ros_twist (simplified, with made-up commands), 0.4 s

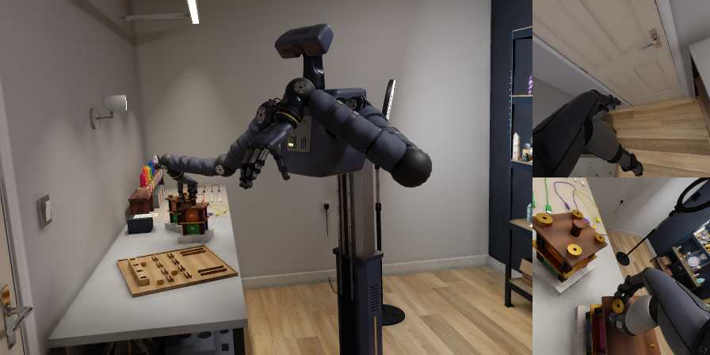R 183 -816 179, -1 0 -100, -94 -33 1, 24, tips 16 27 124, 23 67 125, 6 65 126, -10 43 56, -22 42 51. L 457 319 436, 0 0 -100, -100 0 0, 96, tips 15 12 123, 21 -106 124, 4 -106 125, -13 -107 122, -28 -104 102. Base. Camera 1071 1307 625, -52 -84 -16, -84 54 -6

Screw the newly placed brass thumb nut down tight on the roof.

right_twist: {linear: {x: -0.001, y: 0.001, z: -0.001}, angular: {x: -0.01, y: -0.02, z: 0.97}}
right_gripper: {position: 0.029}
right_thumb: {thumb_x: -0.003, thumb_y: -0.004, thumb_z: 0.000}
right_index: {index_x: 0.000, index_y: 0.000, index_z: 0.000}
right_middle: {middle_x: 0.000, middle_y: 0.005, middle_z: 0.000}
right_ring: {ring_x: 0.000, ring_y: -0.003, ring_z: 0.011}
right_little: {little_x: -0.002, little_y: -0.002, little_z: 0.007}
left_twist: {linear: {x: 0.000, y: 0.000, z: 0.000}, angular: {x: 0.00, y: 0.00, z: 0.00}}
left_gripper: {position: 0.096}
left_thumb: {thumb_x: 0.000, thumb_y: 0.000, thumb_z: 0.000}
left_index: {index_x: 0.000, index_y: 0.000, index_z: 0.000}
left_middle: {middle_x: 0.000, middle_y: 0.000, middle_z: 0.000}
left_ring: {ring_x: 0.000, ring_y: 0.000, ring_z: 0.000}
left_little: {little_x: 0.000, little_y: 0.000, little_z: 0.000}
cmd_vel: {linear: {x: 0.000, y: 0.000}, angular: {z: 0.000}}
